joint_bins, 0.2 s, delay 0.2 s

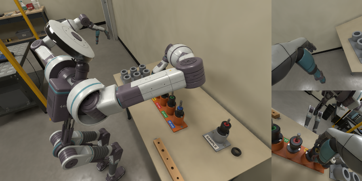R joints 140 38 -117 96 139 -86 -111, 636 -140 168, 0 -2 -100, -92 39 -1, 40, tips 22 27 153, 34 87 154, 9 89 153. L joints 97 96 -48 110 89 -70 16, 603 587 330, 0 0 -100, -100 0 0, 119, tips 22 14 152, 30 -130 154, 6 -130 154. Torso joints 385. Camera -47 -740 916, 44 59 -68, 74 -66 -10

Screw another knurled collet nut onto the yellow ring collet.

138 145 117 149 115 180 197 54 128 128 128 128 128 128 128 128 128 127 128 127 128 128 129 128 255 128 128 128 128 128 128 128 128 128 130
